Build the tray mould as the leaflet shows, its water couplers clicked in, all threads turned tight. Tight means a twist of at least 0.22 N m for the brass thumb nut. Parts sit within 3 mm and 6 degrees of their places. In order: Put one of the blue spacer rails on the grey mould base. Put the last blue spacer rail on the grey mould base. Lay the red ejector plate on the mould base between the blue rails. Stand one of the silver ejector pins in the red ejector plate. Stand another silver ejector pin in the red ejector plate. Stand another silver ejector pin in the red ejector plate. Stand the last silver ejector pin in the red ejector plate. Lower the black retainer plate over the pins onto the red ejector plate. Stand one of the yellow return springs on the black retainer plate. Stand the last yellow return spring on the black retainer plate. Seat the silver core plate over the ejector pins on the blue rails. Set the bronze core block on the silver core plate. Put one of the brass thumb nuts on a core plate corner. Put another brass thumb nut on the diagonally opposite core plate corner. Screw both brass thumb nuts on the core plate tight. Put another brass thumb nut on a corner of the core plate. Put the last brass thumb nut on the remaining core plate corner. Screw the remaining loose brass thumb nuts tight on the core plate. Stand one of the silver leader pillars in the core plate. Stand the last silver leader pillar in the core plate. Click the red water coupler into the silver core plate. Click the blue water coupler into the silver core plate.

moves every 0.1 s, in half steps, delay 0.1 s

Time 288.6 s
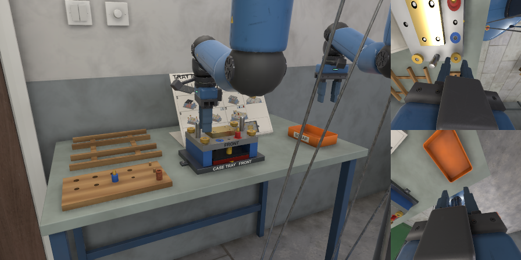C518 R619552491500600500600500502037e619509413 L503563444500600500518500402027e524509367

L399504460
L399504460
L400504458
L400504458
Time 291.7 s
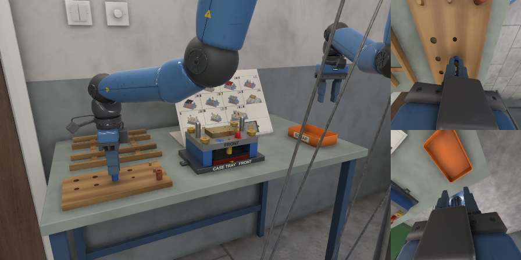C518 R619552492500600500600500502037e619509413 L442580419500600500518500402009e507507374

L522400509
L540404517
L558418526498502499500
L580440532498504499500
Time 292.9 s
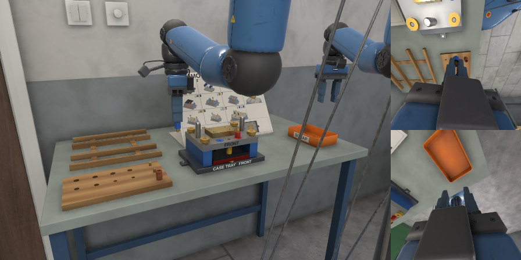C518 R619552491500600500600500502037e619509413 L488553438499600500512500401009e522509367

L602508543500504500500
L594520539
L581530535501502498500
L551536523
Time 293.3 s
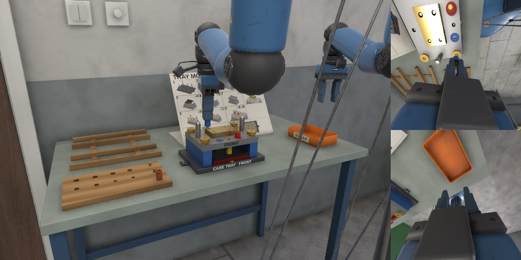C518 R619552491500600500600500502037e619509413 L512556448499600499510499400009e524509370

L526538510501502498500
L510526503
hold
hold
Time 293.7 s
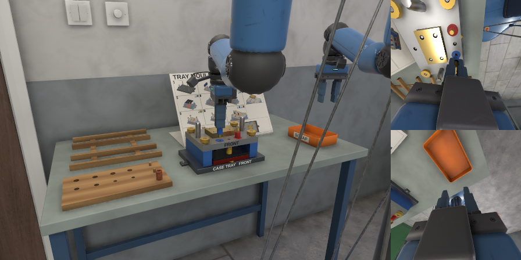C518 R619552492500600500600500502037e619509413 L517562450500600500509500400009e524509371

hold
L500506500
L500514500
L500518500
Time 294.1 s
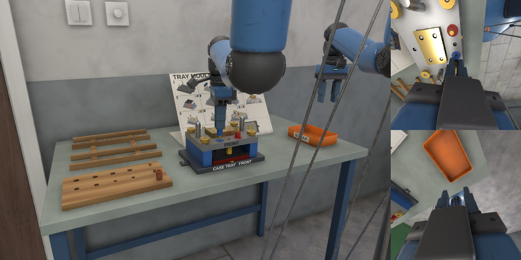C518 R619552491500600500600500502037e619509413 L517563450500600500509500400009e524509370

L500516500
L500508500
hold
hold
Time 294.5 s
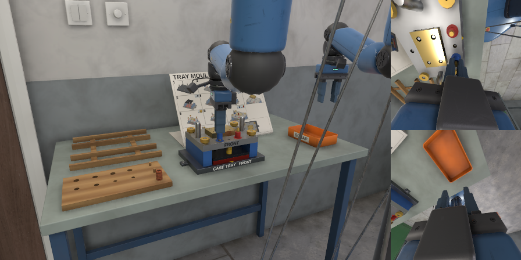C518 R619552491500600500600500502037e619509413 L517566450500600500509500400009e524509370

L500508500
L500518500
L500518500
L500522500
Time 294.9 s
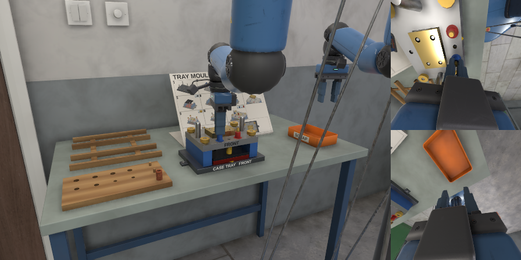C518 R619552491500600500600500502037e619509413 L517567450500600500509500400009e524509370

L500528500
L501534498
L500532500
L500528500
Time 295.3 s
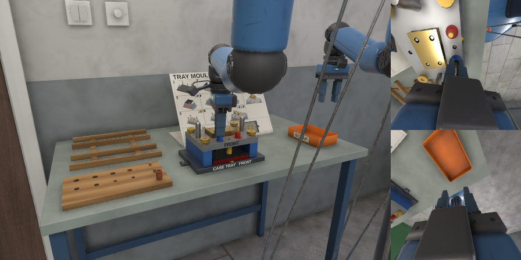C518 R619552491500600500600500502037e619509413 L517568450499600501509501400009e524509371

L500516500
L500504500
L500502500
hold
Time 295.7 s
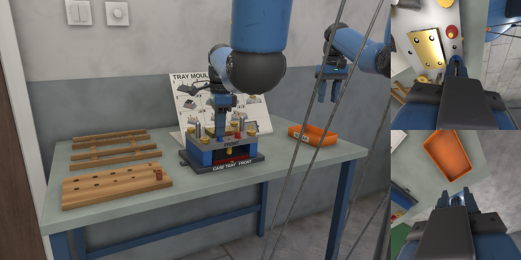C518 R619552491500600500600500502037e619510413 L517568450500600500509500400009e524509370

hold
L499498502
L499496502
hold
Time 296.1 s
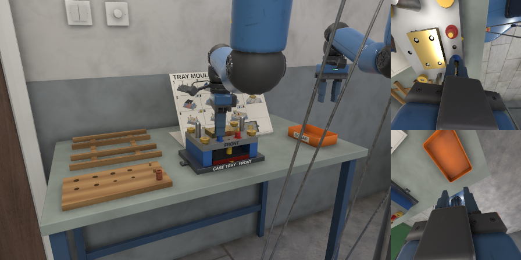C518 R619552491500600500600500502037e619510413 L517568450500600500509500400009e524509370

hold
hold
L499498502500500500515
hold
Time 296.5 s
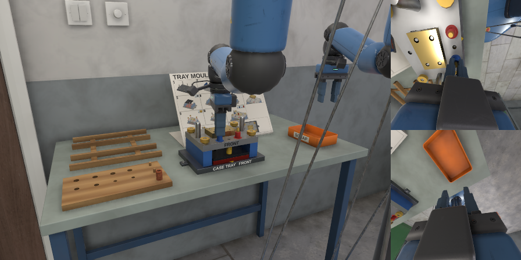C518 R619552491500600500600500502037e619510413 L517568450500600500509500400009e524509370

hold
L500500500
hold
hold
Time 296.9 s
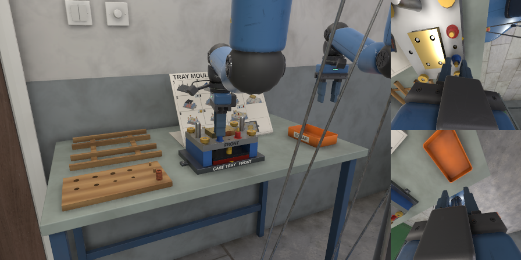C518 R619552492500600500600500502037e619509413 L517568450500600500509500400024e524509371

hold
hold
L499476497
L495450493
L482442478
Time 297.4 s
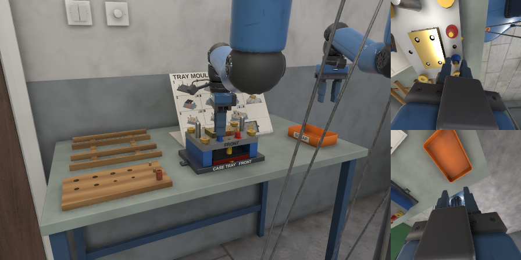C518 R619552491500600500600500502037e619509413 L517564450500600500508500400024e524509370

L469444458
L455452441
L447462430
L445474429
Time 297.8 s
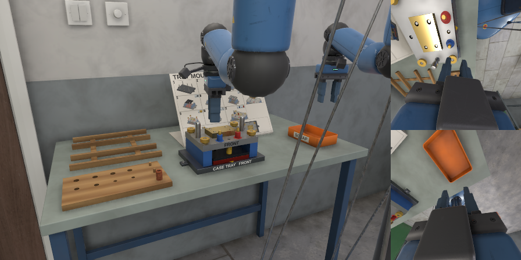C518 R619552492500600500600500502037e619509413 L511554442500600500509500400024e524509364

L447482434
L459488447
L471492464
L485496481
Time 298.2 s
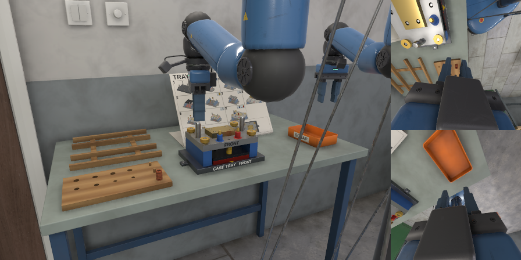C518 R619552491500600500600500502037e619509413 L500549428501600500509500400024e527509355

hold
hold
hold
hold
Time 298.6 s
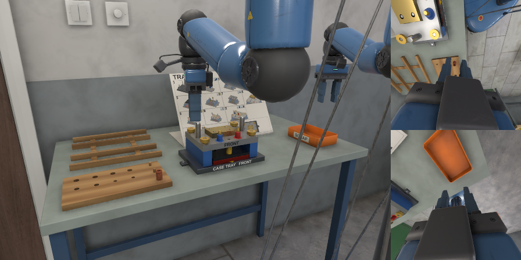C518 R619552492500600500600500502037e619509413 L498548426500600500508500400024e528509354

hold
hold
hold
hold
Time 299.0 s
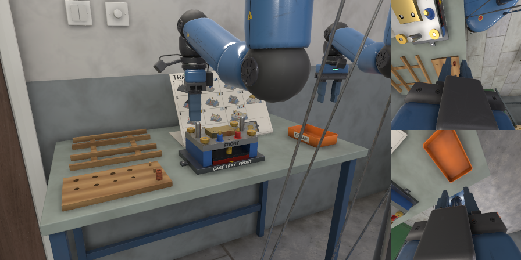C518 R619552491500600500600500502037e619509413 L498549426500600500509500400024e528509354

hold
hold
hold
hold
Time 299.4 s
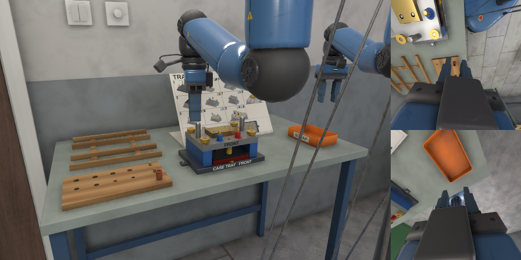C518 R619552491500600500600500502037e619509413 L498549426500600500509500400024e528509354

done
